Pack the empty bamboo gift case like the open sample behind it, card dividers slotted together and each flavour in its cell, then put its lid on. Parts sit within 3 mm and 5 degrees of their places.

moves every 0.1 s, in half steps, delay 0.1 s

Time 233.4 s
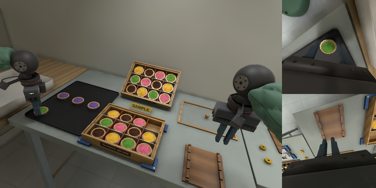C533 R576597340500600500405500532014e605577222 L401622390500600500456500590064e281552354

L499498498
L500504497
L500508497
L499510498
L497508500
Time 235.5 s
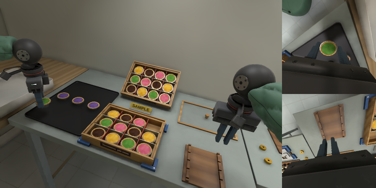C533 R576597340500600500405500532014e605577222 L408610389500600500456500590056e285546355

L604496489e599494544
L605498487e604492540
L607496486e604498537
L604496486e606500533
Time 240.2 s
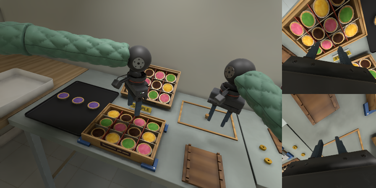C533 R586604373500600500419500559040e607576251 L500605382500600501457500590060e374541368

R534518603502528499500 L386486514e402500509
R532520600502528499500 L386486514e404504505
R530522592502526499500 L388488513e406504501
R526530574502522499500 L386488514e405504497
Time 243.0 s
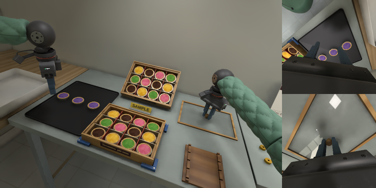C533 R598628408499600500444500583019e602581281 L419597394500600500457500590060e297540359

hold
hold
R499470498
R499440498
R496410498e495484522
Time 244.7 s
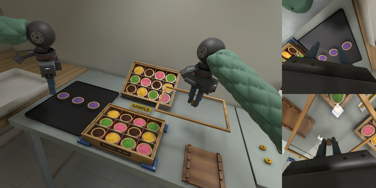C533 R560593381500600500444500583019e604575270 L419597394500600500457500590060e297540359

R396504450
R391508459
R387512468
R384516477e487496551
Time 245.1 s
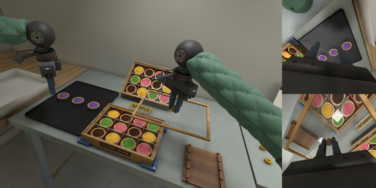C533 R538594372500600500444500583019e604576270 L419597393500600500457500590060e297540359

R385516487e484492564
R388518495
R392520502
R405518507
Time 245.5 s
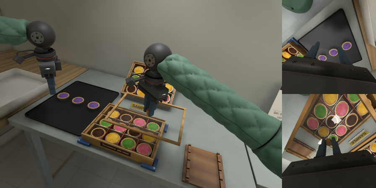C533 R515599370500600500444500583019e602574281 L419597394500600500457500590060e297540359

R423514506
R444508504
R463504502
R482500499
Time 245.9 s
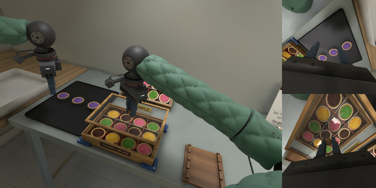C533 R500602371500600500444500583019e597575295 L419597394500600500457500590060e297540359

hold
hold
R499496498500502500500
hold
R499494498500500500500
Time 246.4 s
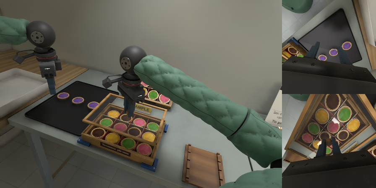C533 R499603371499600500444500583019e596575297 L419597393500600500457500590060e297540359

R497494497
hold
hold
R497516500
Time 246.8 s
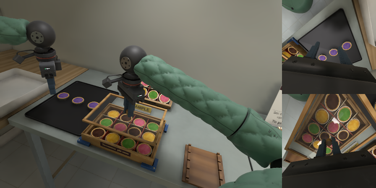C533 R499603371499600500444500583019e596575297 L419597394500600500457500590060e297540359

R496536498498500501500
R497544497
R497540497
R496532495500500503500
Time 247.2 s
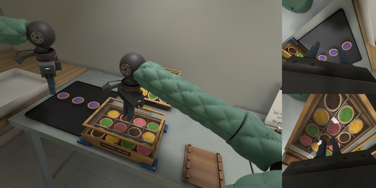C533 R498609371499600499444500583019e597577296 L419597394500600500457500590060e297540359

R497526497
R499516498
R499510498
R500504500
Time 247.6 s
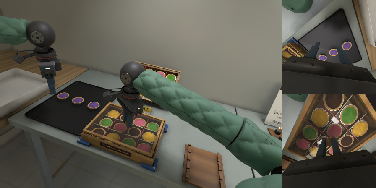C533 R498616371497600499444500583019e597579295 L419597393500600500457500590060e297540359

R504500502
R503502500500500497500e499498506
R502504499502500496500
R496502498
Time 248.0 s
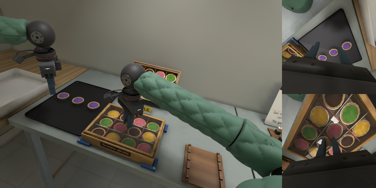C533 R499618371498600498444500583019e597579294 L419597394500600500457500590060e297540359

R495502497502500499500
hold
hold
hold
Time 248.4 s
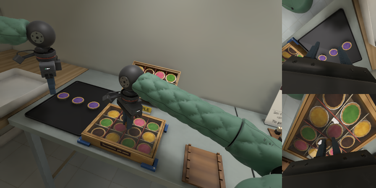C533 R499619371499600500444500583019e597579295 L419597394500600500457500590060e297540359

R499496498500500500521
hold
hold
hold
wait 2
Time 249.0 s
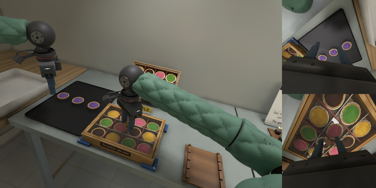C533 R499619371499600500444500583040e597579295 L419597394500600500457500590060e297540359

R497482497
R497454497
R505424493
R518404488
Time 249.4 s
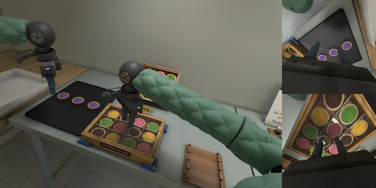C533 R499613371499600500444500583040e597578295 L419597394500600500457500590060e297540359

R540406476
R564424464
R583446454
R593468446
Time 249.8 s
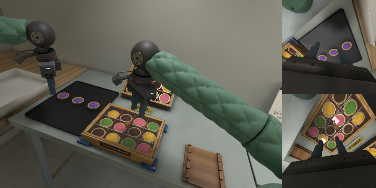C533 R510595366499600500444499583040e600574288 L419597393500600500457500590060e297540359

R593482446
R596488447
R597488448
R594486448
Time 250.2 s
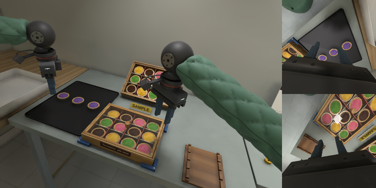C533 R531592354499600500444499583040e605575264 L419597393500600500457500590060e297540359

R588488450e505510414
R579488455e502514426
R564490464
R549492471
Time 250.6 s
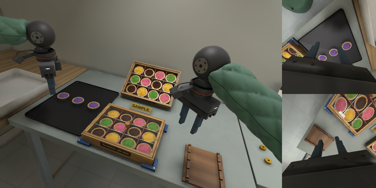C533 R549590345499600500444499583040e607577243 L419597394500600500457500590060e297540359

R529496482
R511494491
hold
hold
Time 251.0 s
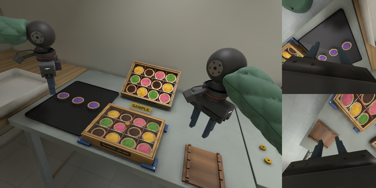C533 R555589342499600500444500583040e606577235 L419597394500600500457500590060e297540359

hold
hold
hold
hold
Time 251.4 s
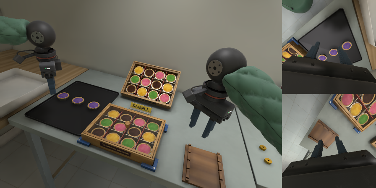C533 R555589342499600500444500583040e606577235 L419597394500600500457500590060e297540359

hold
hold
hold
hold
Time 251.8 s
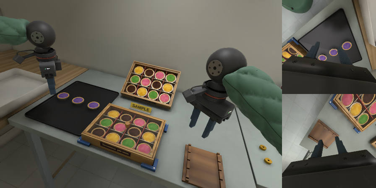C533 R555589342499600500444500583040e606577235 L419597393500600500457500590060e297540359

done
